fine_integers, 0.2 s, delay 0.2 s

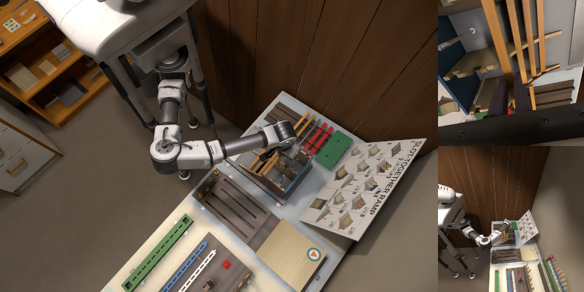R 680 122 113, -2 16 -99, -99 -12 0, 11. Base. Camera 871 -258 1106, -35 20 -91, 67 74 -9
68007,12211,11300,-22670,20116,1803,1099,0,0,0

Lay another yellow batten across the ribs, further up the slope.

68047,11999,10364,-22754,20186,1578,806,-5,0,0
